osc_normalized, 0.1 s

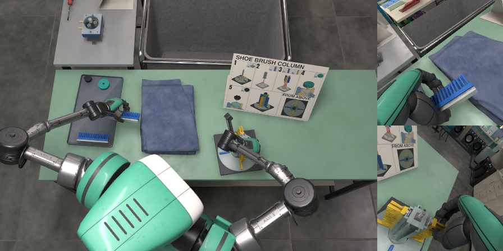R 445 -151 198, 2 0 -100, 56 -83 1, 10, tips 15 34 124, 24 58 125, 6 59 125, -10 43 56, -22 42 51. L 332 401 132, -4 -28 -96, -96 -24 11, 38, tips 15 -22 124, 23 -74 125, 6 -74 125, -10 -43 56, -22 -42 51. Base. Camera -36 -137 1531, 32 17 -93, 50 -86 1

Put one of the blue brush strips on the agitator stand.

[0.001, 0.001, -0.021, 0.000, 0.000, 0.000, 1.00, 0.000, 0.000, 0.000, 0.000, 0.000, 0.000, 0.000, 0.000, 0.000, 0.000, 0.000, 0.000, 0.000, 0.000, 0.000, 0.073, -0.138, 0.052, -0.074, -0.018, -0.049, 0.52, 0.000, 0.000, 0.000, 0.000, 0.000, 0.000, 0.000, 0.000, 0.000, 0.000, 0.000, 0.000, 0.000, 0.000, 0.000, 0.000, 0.000, 0.000]
